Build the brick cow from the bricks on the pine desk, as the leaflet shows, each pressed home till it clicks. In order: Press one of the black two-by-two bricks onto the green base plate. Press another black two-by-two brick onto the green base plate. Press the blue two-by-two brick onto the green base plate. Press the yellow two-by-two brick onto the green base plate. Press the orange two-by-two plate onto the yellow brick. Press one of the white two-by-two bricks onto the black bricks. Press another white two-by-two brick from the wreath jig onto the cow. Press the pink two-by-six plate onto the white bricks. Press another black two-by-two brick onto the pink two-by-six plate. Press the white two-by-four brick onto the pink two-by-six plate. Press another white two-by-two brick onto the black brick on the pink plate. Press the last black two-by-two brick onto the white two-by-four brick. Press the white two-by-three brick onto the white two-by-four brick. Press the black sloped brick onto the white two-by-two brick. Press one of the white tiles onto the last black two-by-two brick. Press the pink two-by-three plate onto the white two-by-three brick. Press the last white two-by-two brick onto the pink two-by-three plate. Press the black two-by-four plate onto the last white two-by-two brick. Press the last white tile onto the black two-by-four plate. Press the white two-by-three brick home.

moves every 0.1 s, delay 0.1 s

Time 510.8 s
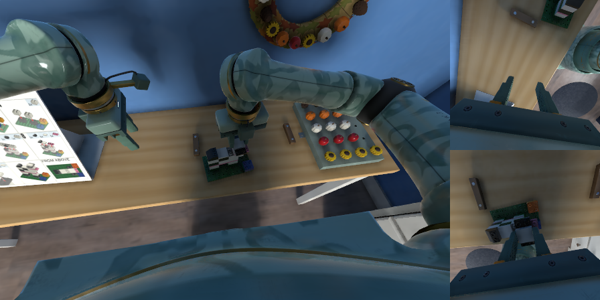C562 R508601309500600500596500527031e579561309 L439590306500600500529500404047e377537270

R500510499e499512496
R500510499
R500511500
R500510500
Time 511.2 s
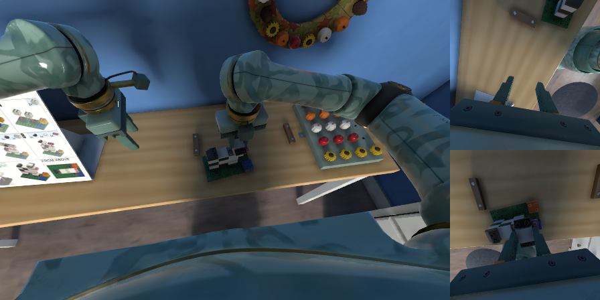C562 R508602309500600500596500527031e579562309 L439590306500600500529500404047e377537270

R500506500
R500503500
R500502499
hold
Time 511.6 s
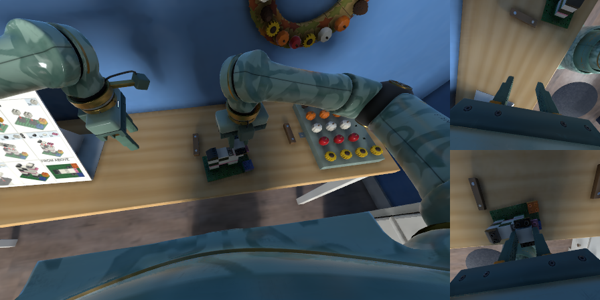C562 R508602309500600500596500527031e579562309 L439590306500600500529500404047e377536270

hold
R500502499500499500528
hold
hold
R500499500
